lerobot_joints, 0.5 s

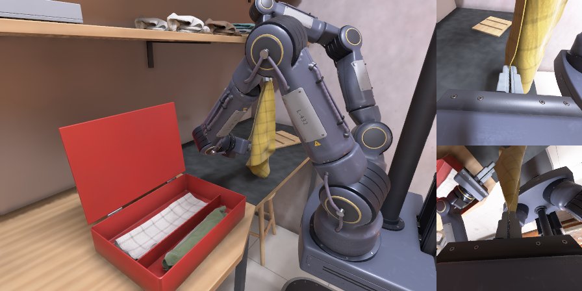R joints -12 27 34 62 -7 111 80, 378 -32 376, -29 24 -93, -55 -83 -4, 2. L joints -10 32 -13 110 61 67 -137, 413 15 147, -9 -92 -38, -100 9 0, 2. Torso joints 442. Base. Camera 56 736 471, 51 -77 -38, -83 -56 2
{"right_j1.pos": -12.4, "right_j2.pos": 27.1, "right_j3.pos": 34.3, "right_j4.pos": 62.0, "right_j5.pos": -7.2, "right_j6.pos": 110.8, "right_j7.pos": 80.2, "right_grip.pos": 2, "left_j1.pos": -9.6, "left_j2.pos": 32.1, "left_j3.pos": -13.1, "left_j4.pos": 110.1, "left_j5.pos": 61.5, "left_j6.pos": 67.3, "left_j7.pos": -137.2, "left_grip.pos": 2, "t1.pos": 441.6, "forward.pos": 0.0, "left.pos": 0.0, "turn_left.pos": 0.0}

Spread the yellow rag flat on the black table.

{"right_j1.pos": -11.8, "right_j2.pos": 26.1, "right_j3.pos": 35.8, "right_j4.pos": 63.3, "right_j5.pos": -12.0, "right_j6.pos": 112.1, "right_j7.pos": 68.8, "right_grip.pos": 0, "left_j1.pos": -13.1, "left_j2.pos": 26.9, "left_j3.pos": -15.4, "left_j4.pos": 110.9, "left_j5.pos": 56.4, "left_j6.pos": 63.7, "left_j7.pos": -130.6, "left_grip.pos": 0, "t1.pos": 441.6, "forward.pos": 0.0, "left.pos": 0.1, "turn_left.pos": 0.0}
